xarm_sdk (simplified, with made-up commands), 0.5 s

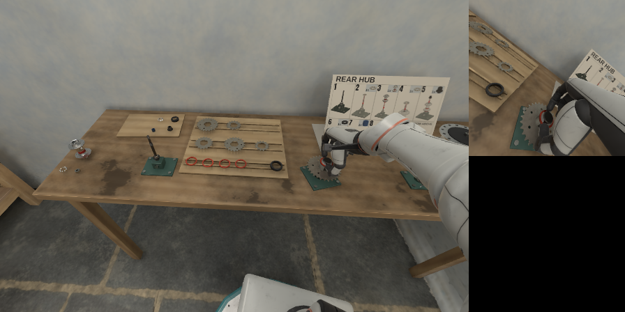R 554 -14 76, 7 1 -100, 98 19 7, 21, tips 24 36 155, 25 93 157, 9 63 94, -14 59 84, -31 57 76. Base. Camera 18 176 604, 67 17 -72, 25 -97 0
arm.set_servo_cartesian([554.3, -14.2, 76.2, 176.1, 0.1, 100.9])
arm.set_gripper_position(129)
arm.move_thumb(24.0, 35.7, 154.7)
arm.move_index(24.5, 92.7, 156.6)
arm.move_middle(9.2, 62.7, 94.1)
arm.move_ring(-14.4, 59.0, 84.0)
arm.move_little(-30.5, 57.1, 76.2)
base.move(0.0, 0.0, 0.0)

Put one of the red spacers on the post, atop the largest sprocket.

arm.set_servo_cartesian([553.9, -15.0, 62.5, 176.1, 0.1, 100.8])
arm.set_gripper_position(35)
arm.move_thumb(24.0, 39.1, 153.7)
arm.move_index(25.2, 88.9, 154.9)
arm.move_middle(9.2, 62.6, 94.1)
arm.move_ring(-14.6, 59.5, 83.5)
arm.move_little(-30.0, 57.5, 75.9)
base.move(0.0, -0.1, 0.0)
